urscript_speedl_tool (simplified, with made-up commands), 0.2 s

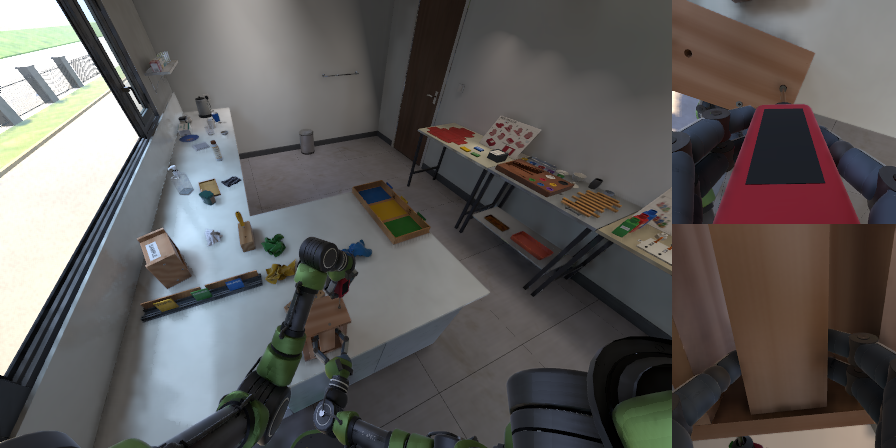R -33 848 319, -37 0 93, -93 0 -37, 53, tips 0 -36 145, 12 35 146, -12 35 146. L 15 657 390, 0 100 -1, 82 1 57, 35, tips 0 26 144, 12 -27 146, -12 -25 146. Base. Head -6 43. Camera 1850, 0 69 73, 100 0 0

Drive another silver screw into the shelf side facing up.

right: speedl(in_tool([0.000, 0.000, 0.000, 0.00, 0.00, 0.00]), a=5)
right: rq_move(178)
right: set_thumb([0.000, 0.000, 0.000])
right: set_index([0.000, 0.000, 0.000])
right: set_middle([0.000, 0.000, 0.000])
left: speedl(in_tool([-0.002, 0.003, 0.002, 0.00, 0.00, 0.00]), a=5)
left: rq_move(214)
left: set_thumb([0.000, 0.000, 0.000])
left: set_index([0.000, 0.000, 0.000])
left: set_middle([0.000, 0.000, 0.000])
set_base([0.000, 0.000, 0.00])
set_head([0.00, 0.00])
